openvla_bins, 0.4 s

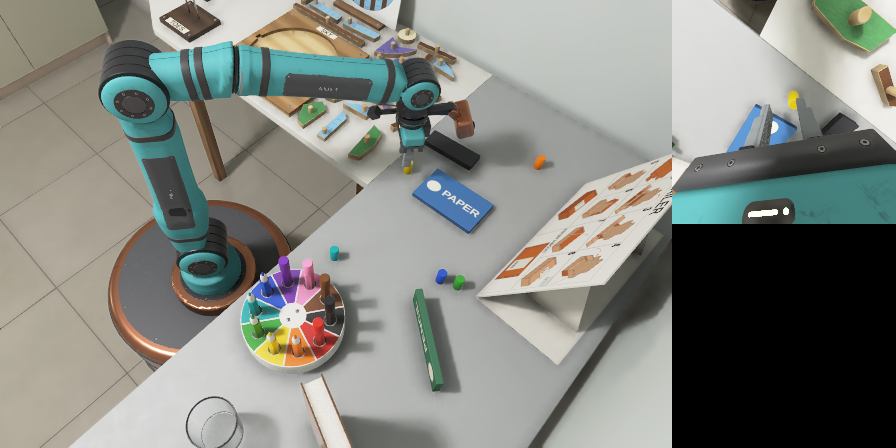R 169 -167 1232, 1 55 84, -8 -83 54, 34. Base. Camera 1027, -1 -54 -84

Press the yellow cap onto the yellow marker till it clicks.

134 126 137 129 126 123 78 128 128 128
